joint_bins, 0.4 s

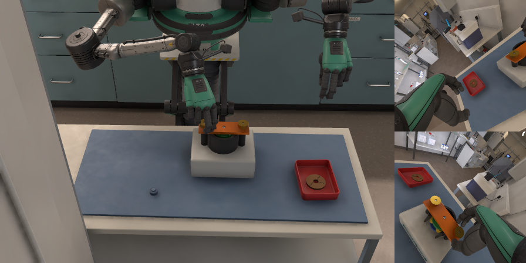R joints 85 26 -72 107 51 -85 55, 507 31 979, -1 -1 -100, 94 34 -1, 37, tips 15 21 125, 24 73 126, 6 73 125, -10 40 66, -22 39 59. L joints 78 96 -52 126 83 -71 32, 439 354 1051, 0 -1 -100, -100 1 0, 43, tips 15 -18 124, 24 -75 125, 7 -76 125, -10 -40 66, -22 -39 59. Torso joints 230. Base. Camera 1473 50 1808, -75 -3 -67, -4 100 -1

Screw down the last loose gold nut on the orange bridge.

128 128 128 128 128 128 128 21 128 136 127 127 122 127 128 123 127 128 128 128 128 128 128 128 128 128 128 128 128 128 113 128 128 128 128 128 128 128 128 128 128 128 128 128 128 128 128 128 128 128
